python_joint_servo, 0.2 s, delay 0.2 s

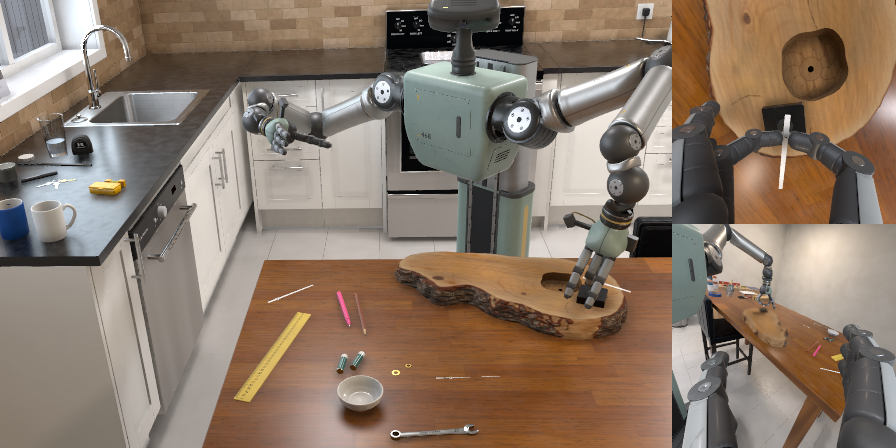R joints 12 60 14 114 -70 55 127, 426 -226 239, 1 100 -7, 96 1 28, 126, tips 0 -75 145, 23 74 147, 0 74 147, -23 74 147. L joints 25 124 -43 111 -63 34 110, 296 569 84, 3 -18 -98, -98 -20 0, 5, tips 0 14 129, 23 -78 145, 0 -9 131, -23 -87 141. Torso joints 689. Camera 1540 1221 863, -58 -69 -43, -75 66 -4
right.servo_j([0.205, 1.046, 0.248, 1.982, -1.214, 0.952, 2.219])
right.gripper.move(0.126)
right.move_thumb(0.000, -0.075, 0.145)
right.move_index(0.023, 0.074, 0.147)
right.move_middle(0.000, 0.074, 0.147)
right.move_ring(-0.023, 0.074, 0.147)
left.servo_j([0.444, 2.170, -0.751, 1.943, -1.092, 0.587, 1.913])
left.gripper.move(0.005)
left.move_thumb(0.000, 0.014, 0.129)
left.move_index(0.023, -0.078, 0.145)
left.move_middle(0.000, -0.009, 0.131)
left.move_ring(-0.023, -0.087, 0.141)
torso.move(0.689)

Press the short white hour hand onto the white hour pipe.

left.servo_j([0.434, 2.162, -0.741, 1.935, -1.094, 0.586, 1.913])
left.gripper.move(0.000)
left.move_thumb(0.000, 0.009, 0.126)
left.move_middle(0.000, -0.001, 0.126)
left.move_ring(-0.023, -0.088, 0.141)
